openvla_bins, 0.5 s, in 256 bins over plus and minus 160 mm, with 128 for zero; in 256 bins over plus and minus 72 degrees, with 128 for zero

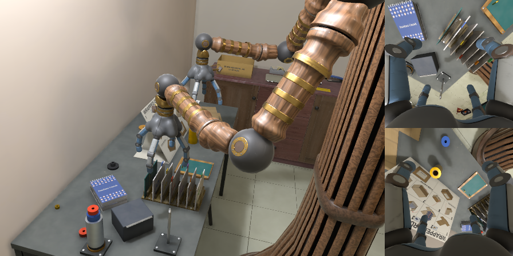R 33 -149 1574, -7 89 46, -27 42 -86, 195, tips 0 -110 179, 109 0 179, 0 109 179, -109 0 179. L -116 104 1182, -11 87 49, 35 -42 84, 170, tips 0 95 179, 94 0 179, 0 -94 179, -94 0 179. Base. Camera 878, 7 -88 -46

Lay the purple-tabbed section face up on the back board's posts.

130 143 102 125 139 131 255 128 128 128 128 128 128 128 128 128 128 128 128 139 141 118 137 158 162 179 128 119 128 114 128 128 128 142 128 142 128 128 128 128 128
